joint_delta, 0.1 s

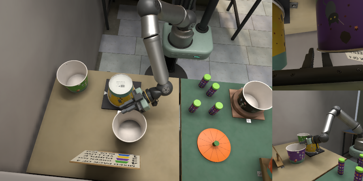R joints -125 -48 -126 111 52 -78 -43, 601 -312 131, 43 -84 -31, 90 42 12, 18. Torso joints 452. Base. Camera 925 -237 1011, -44 -2 -90, -8 100 2

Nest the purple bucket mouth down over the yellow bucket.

R497494497498495498503496 B500500500
